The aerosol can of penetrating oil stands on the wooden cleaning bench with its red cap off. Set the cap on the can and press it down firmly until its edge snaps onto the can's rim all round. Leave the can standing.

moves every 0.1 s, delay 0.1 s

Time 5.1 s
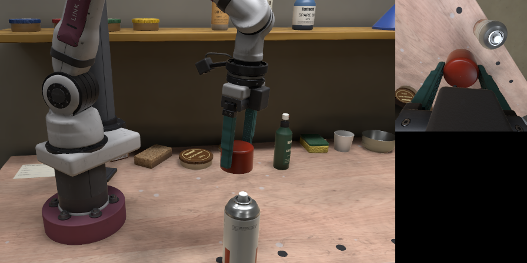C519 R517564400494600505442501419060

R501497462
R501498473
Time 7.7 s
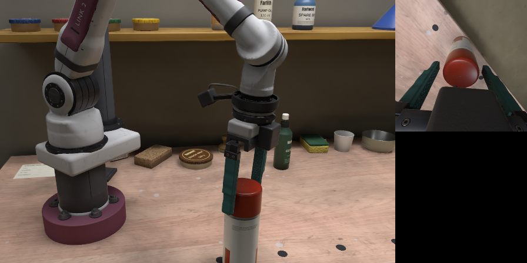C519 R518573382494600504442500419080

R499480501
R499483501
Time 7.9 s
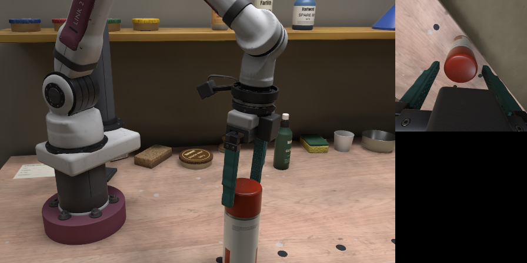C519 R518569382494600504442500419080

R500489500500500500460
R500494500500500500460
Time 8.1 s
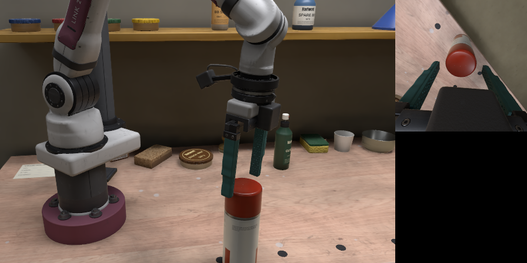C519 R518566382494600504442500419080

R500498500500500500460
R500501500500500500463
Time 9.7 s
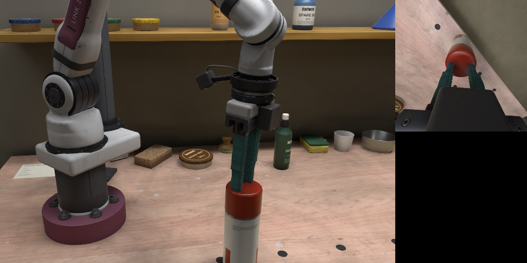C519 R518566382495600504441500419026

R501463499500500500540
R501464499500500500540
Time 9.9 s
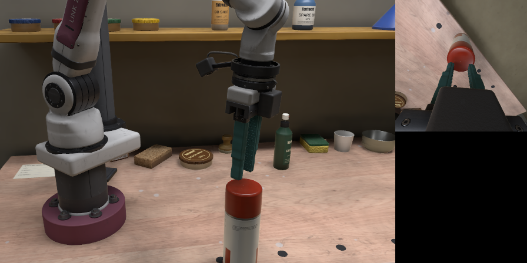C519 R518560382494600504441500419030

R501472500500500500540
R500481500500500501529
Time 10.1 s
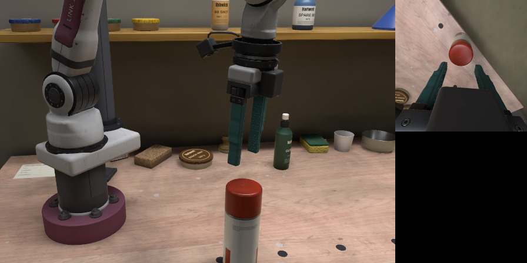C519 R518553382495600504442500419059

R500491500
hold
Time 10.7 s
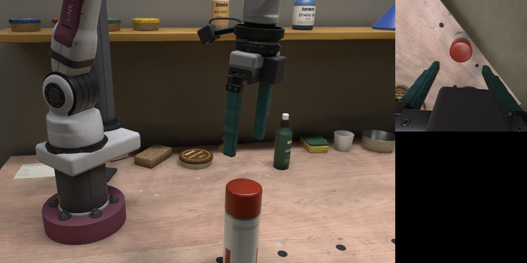C519 R518549382494600504441500419080

hold
hold
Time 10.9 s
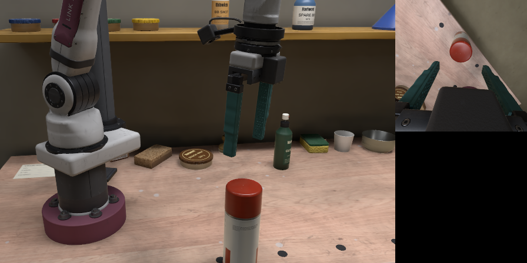C519 R518549382494600504441500419080

hold
hold
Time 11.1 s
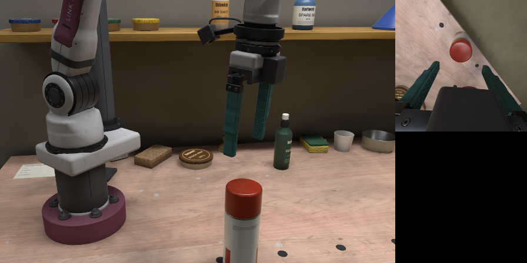C519 R518549382494600504441500419080

done
